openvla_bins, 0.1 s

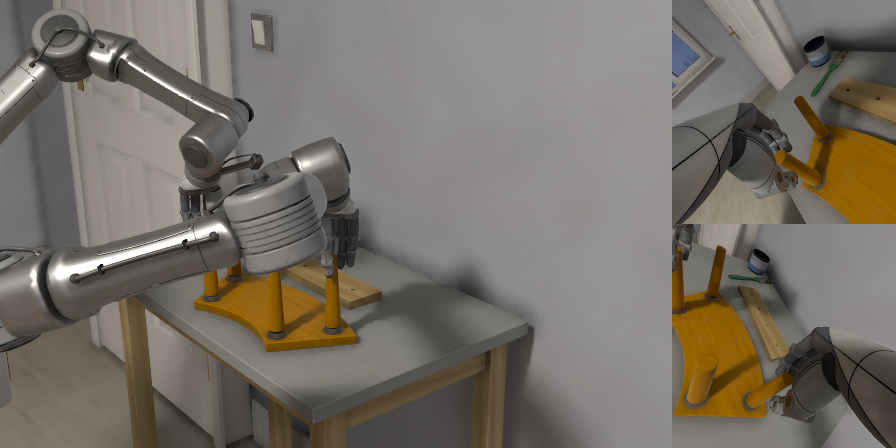R -7 69 1592, 2 95 32, 24 -32 92, 28, tips 15 29 134, 25 72 135, 6 72 135, -11 73 132. L -237 22 1733, 2 94 34, 38 30 -87, 27, tips 15 -29 134, 25 -73 135, 6 -72 135, -11 -73 132. Base. Camera 745, -2 -94 -34

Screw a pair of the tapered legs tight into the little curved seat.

128 128 128 128 101 118 52 128 128 128 128 129 128 128 127 128 128 127 128 128 128 128 128 101 118 48 128 128 128 128 128 128 128 129 128 128 129 128 128 128 128
